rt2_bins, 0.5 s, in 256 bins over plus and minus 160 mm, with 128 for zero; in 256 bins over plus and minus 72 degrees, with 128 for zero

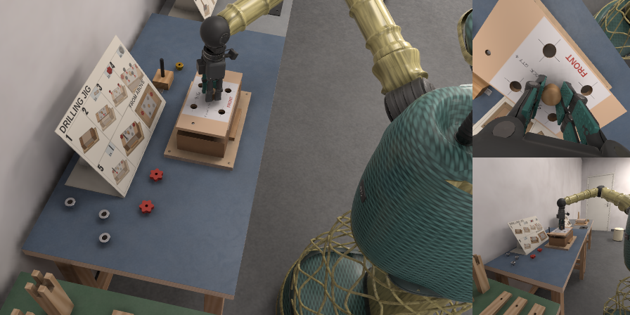R 639 -361 158, 2 0 -100, -37 93 0, 29. Base. Camera 560 636 1115, -2 -61 -79, -99 -7 7

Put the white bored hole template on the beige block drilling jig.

0 128 128 111 128 128 128 254 128 128 128
